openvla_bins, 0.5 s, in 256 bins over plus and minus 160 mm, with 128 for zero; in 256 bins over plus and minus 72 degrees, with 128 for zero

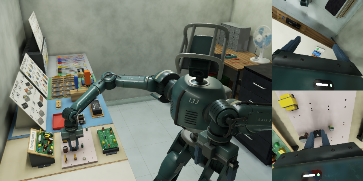R -337 310 1323, -1 90 43, 96 -12 27, 23. L 236 251 755, 0 90 43, 56 36 -75, 110. Base. Camera 865, 0 -90 -43

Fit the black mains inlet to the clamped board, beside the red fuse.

142 106 119 129 105 117 33 128 128 128 128 128 128 255 128 128 128
